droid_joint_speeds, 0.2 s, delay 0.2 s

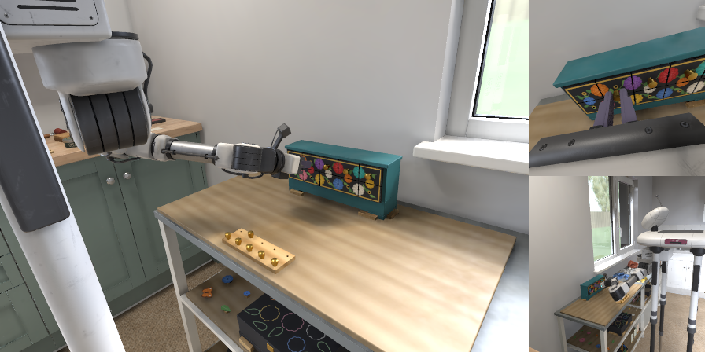R joints -79 75 116 138 9 -64 -86, 731 28 140, 94 0 -34, 0 -100 0, 13. Torso joints 650. Base. Camera 99 -490 427, 63 69 -36, 71 -70 -8

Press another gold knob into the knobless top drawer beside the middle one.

[0.03, -0.01, -0.02, -0.03, -0.01, 0.00, 0.01, 1.00, 0.000, 0.000, 0.000, 0.00]
